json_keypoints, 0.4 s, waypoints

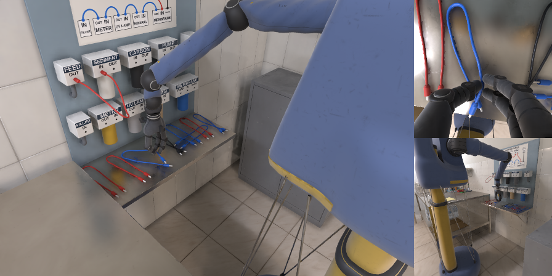R 789 105 824, 1 0 -100, 21 -98 0, 0, tips 0 -13 177, 15 9 179, -15 9 179. Base. Camera -124 678 1644, 58 -58 -57, -69 -73 4
{"arm": {"points": [787.9, 104.6, 943.5, 787.1, 114.9, 823.6, 791.3, 95.4, 823.5], "thumb": [0.0, -13.0, 177.3], "index": [15.2, 8.7, 178.8], "middle": [-15.2, 9.0, 178.6]}, "base": [0.0, 0.0, 0.000]}

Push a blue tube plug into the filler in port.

{"arm": {"points": [792.2, 60.4, 938.4, 789.7, 70.6, 818.4, 795.9, 51.6, 818.4], "thumb": [0.0, -2.7, 173.1], "index": [15.2, 0.6, 175.5], "middle": [-15.2, 2.2, 175.3]}}
